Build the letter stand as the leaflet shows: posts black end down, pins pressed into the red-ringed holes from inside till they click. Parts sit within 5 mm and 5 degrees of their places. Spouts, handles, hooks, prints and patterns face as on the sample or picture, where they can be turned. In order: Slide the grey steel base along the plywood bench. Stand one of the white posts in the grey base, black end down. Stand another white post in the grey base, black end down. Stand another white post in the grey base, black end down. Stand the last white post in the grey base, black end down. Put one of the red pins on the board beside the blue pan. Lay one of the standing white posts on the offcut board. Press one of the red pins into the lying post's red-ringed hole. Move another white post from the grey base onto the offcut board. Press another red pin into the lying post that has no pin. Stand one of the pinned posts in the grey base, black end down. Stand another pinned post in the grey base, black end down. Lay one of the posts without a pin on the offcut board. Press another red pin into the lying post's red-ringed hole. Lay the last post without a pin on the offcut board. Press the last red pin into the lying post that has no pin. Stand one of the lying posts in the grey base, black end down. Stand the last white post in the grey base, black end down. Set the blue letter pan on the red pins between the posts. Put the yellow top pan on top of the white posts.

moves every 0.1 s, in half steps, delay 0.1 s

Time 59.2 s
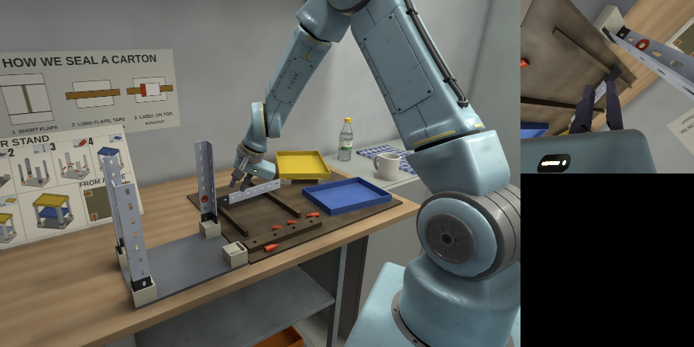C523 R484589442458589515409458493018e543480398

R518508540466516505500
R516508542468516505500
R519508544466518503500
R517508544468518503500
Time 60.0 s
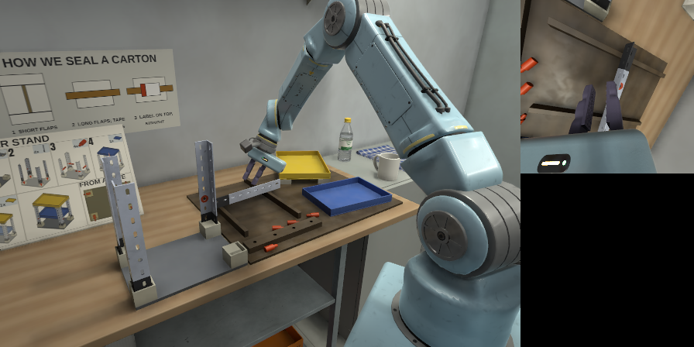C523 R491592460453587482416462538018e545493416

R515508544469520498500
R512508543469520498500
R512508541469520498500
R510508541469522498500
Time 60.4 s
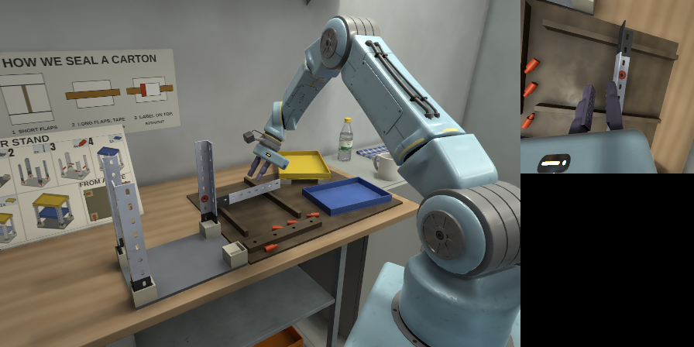C523 R494594470450582470423474558018e546503424

R510510539469522498500
R509512535473522498500
R507514533475522498500
R506522525479518497500
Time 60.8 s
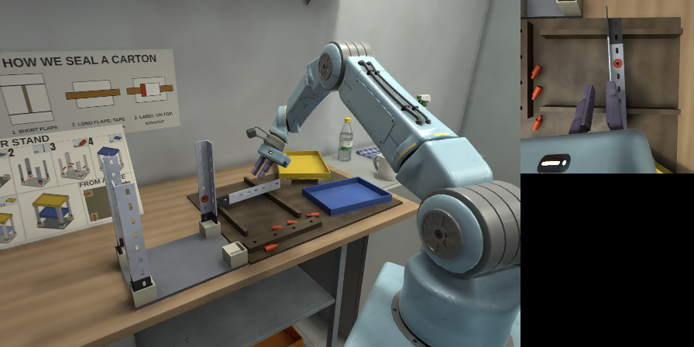C523 R496596478446575462434490574018e547514431

R505530519486514498500
R501528510492508499500
R501520504
R500512502
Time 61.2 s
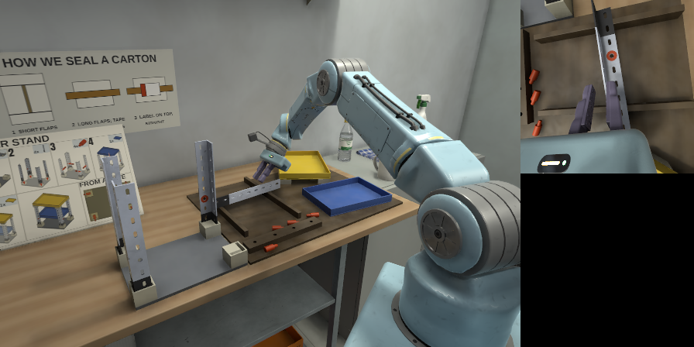C523 R497601482444572459440499580018e547523436

R500504500500500500500
hold
hold
R500508500500500500503
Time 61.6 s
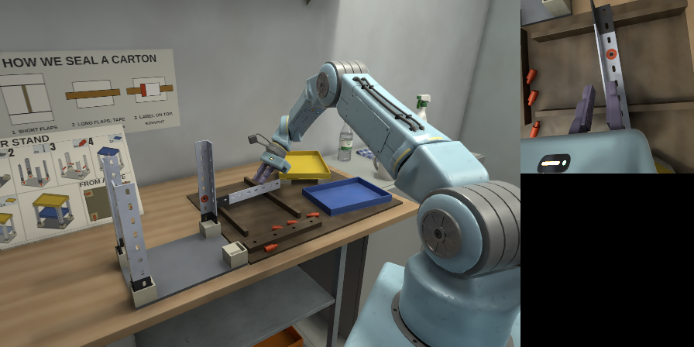C523 R497602482444572459440499580018e547524436

R500518500
R502530500
R504536497
R505528495
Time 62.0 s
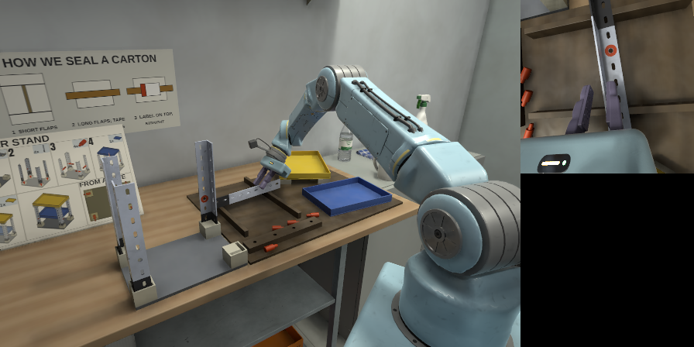C523 R497607481444572459440499580021e547526437

R503516495
R502506498
hold
hold
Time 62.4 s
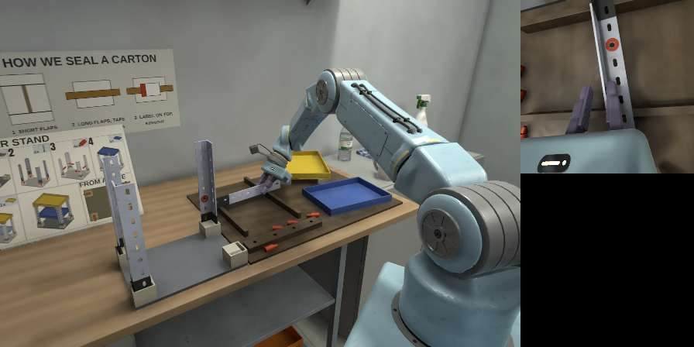C523 R498610481444572459440499580021e547528438

R500500500500500502479
hold
hold
hold
hold
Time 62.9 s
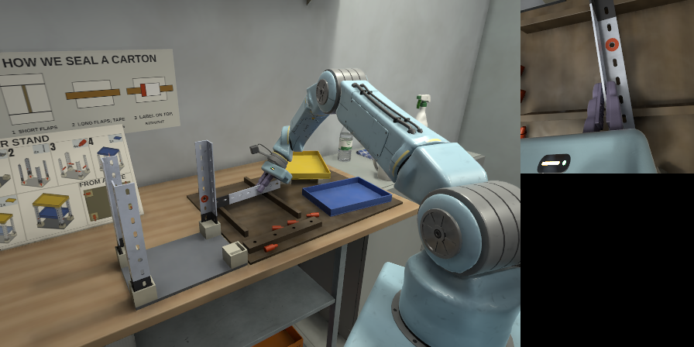C523 R498610481443571459440498580002e547528438

hold
R500490500
R502478498500500498500
R509462493499498494500
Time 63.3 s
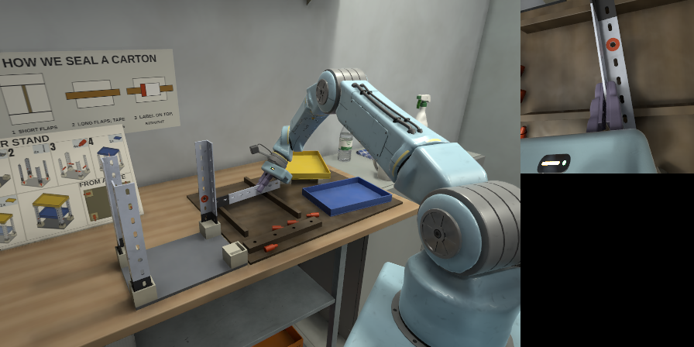C523 R498609481443572459440498580002e547526437

R518448485499496490500
R530444473500494484500
R539444462502492475500
R541450449506488471500
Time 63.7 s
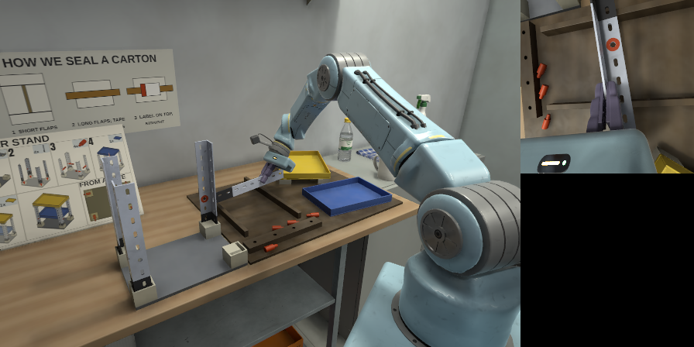C523 R503599476453577458438505578002e546514431

R538454440507486467500
R529458435509488466500
R520458432511488466500
R512458430515488467500
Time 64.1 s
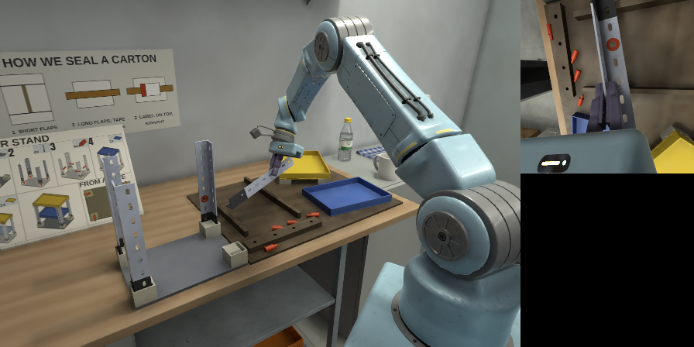C523 R510590465474588459434514574002e542501421

R504462429518490469500
R497464428520490469500
R493464428522492470500
R488466429524492472500
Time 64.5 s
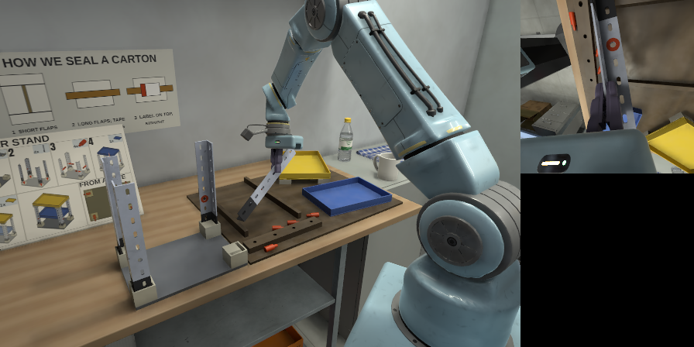C523 R511581448502596473432521571002e533484397

R484468430526494472500
R480470430526496474500
R476470431528496474500
R474472433529498476500
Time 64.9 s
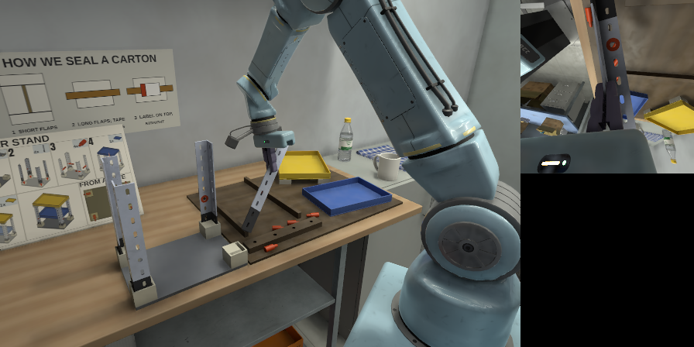C523 R508575435519598490434520572002e529478382

R470474436529500478500
R469474438529502478500
R467476438531502477500
R465478439531504477500
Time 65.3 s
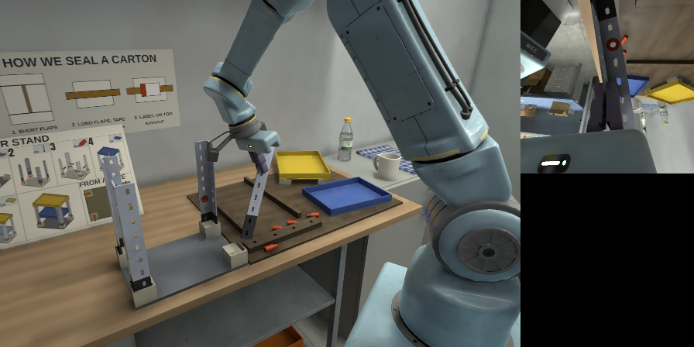C523 R501569419538591515437514576002e523474360

R463480443531506479500
R462484447529506480500
R462490449528506482500
R468500462522506487500e464524465
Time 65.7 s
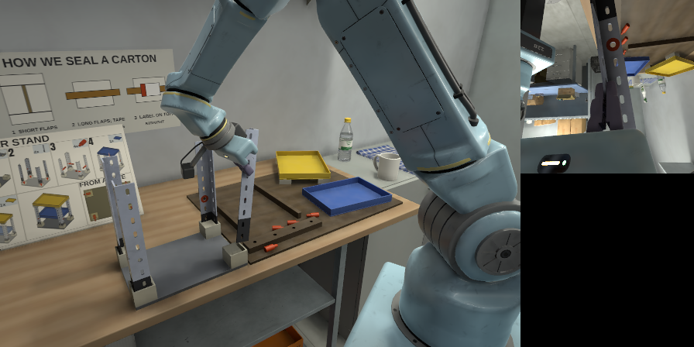C523 R494565408551580531441506581002e518477349

R478508473517506489500e468524476
R486514486509504493500e478520487
R495514493504500497500
R500506498
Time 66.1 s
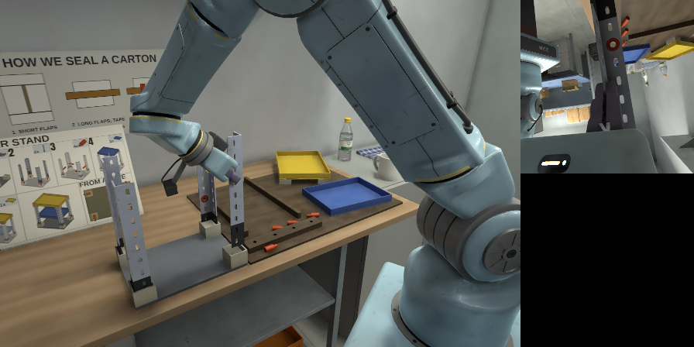C523 R488567402559571538445500583002e511482343

R500500500500500500500
hold
R500500500
hold
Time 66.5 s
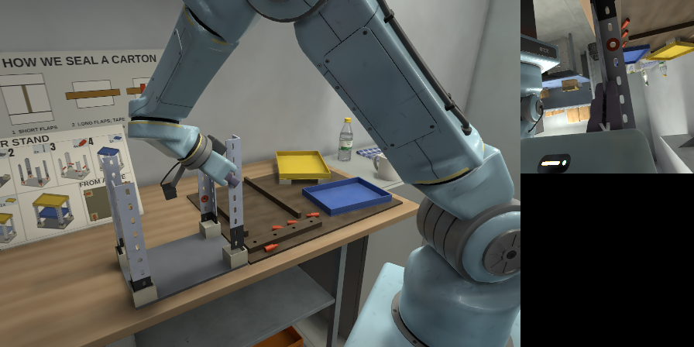C523 R488568401559571539445500583002e511482343

R500502500
R500508500
R500514500
R500518500
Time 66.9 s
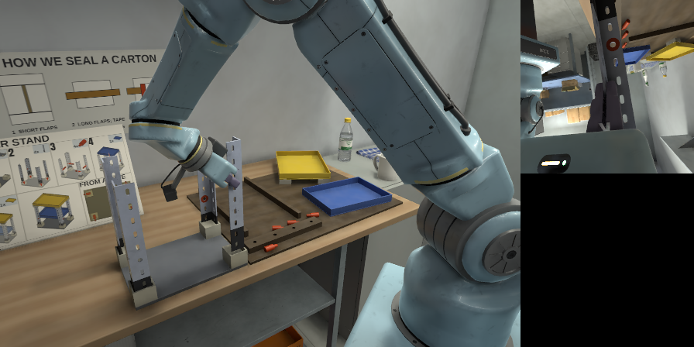C523 R488570401559571539445500583002e510483343

R500520500
R500518500
R500520500
R502520500
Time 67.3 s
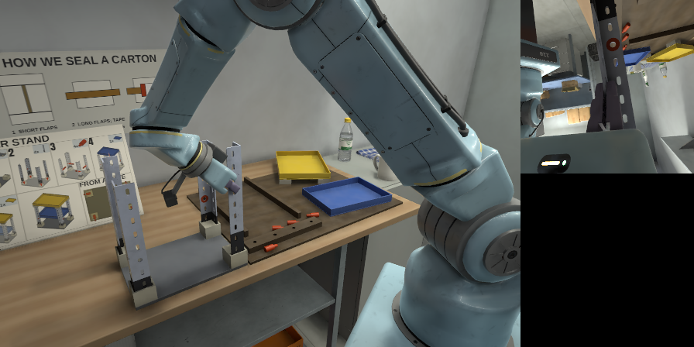C523 R488572401559571539445500583002e508484343

hold
hold
hold
R502520502
R502528502
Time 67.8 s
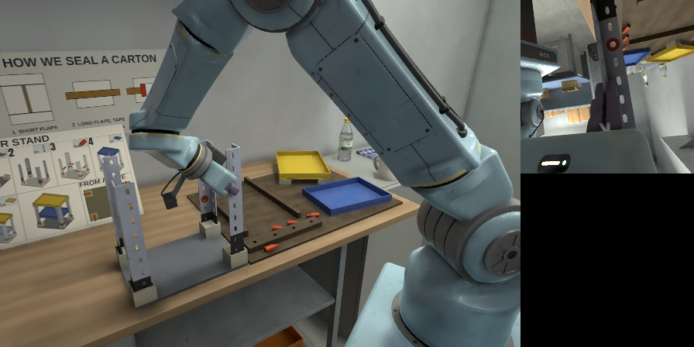C523 R488573401559571539445500583002e508485343

R504540501498498500500
R504546501
R504542501
R505534503
